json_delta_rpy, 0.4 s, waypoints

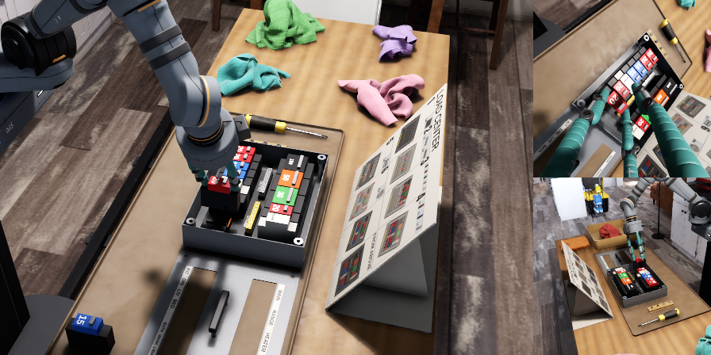R 552 35 982, 0 47 -88, 0 88 47, 51. Base. Camera 836 -934 1837, -15 75 -65, 97 22 3

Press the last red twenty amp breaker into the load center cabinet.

{"arm": {"position": {"x": 3.0, "y": 8.8, "z": -35.7}, "rotation": {"roll": 0.2, "pitch": -0.3, "yaw": -0.1}, "grip": 0.09}}
